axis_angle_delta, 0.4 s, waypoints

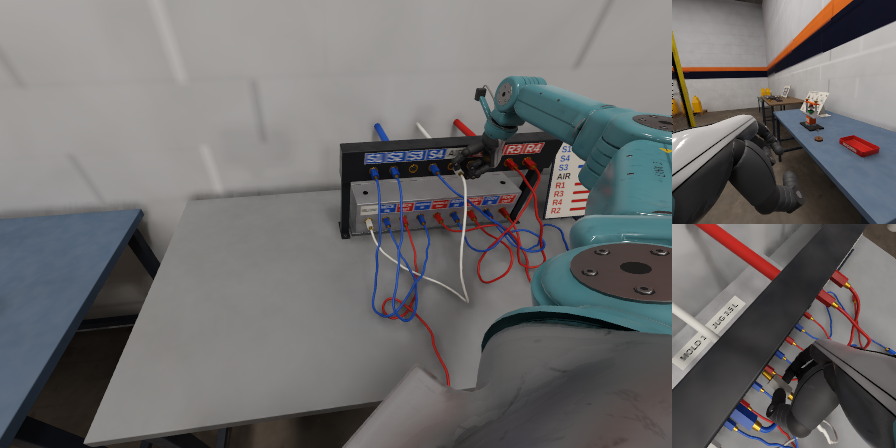R 368 -712 1052, 51 44 -74, -42 -63 -66, 5, tips 20 33 106, 18 59 107, 7 46 61. L 394 475 1063, 67 -21 -71, -52 -81 -25, 17, tips 17 -25 106, 17 -70 107, 6 -44 74. Base. Head -42 42. Camera 105 -56 1450, 55 -50 -67, -67 -74 0

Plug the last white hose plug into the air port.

right position: 0.6 -0.3 0.0; gripper: 0.0; thumb: 0.1 1.1 -0.5; index: 0.2 -1.0 -0.6; middle: 0.0 -0.1 0.1
left position: 0.0 0.0 0.0; rotation: 0.82 0.14 0.56 0.1; gripper: 1.7; thumb: 0.0 0.1 0.0; index: 0.0 0.0 0.0; middle: 0.0 0.0 0.0
base: 0.1 0.0 0.0
head: 0.1 0.0
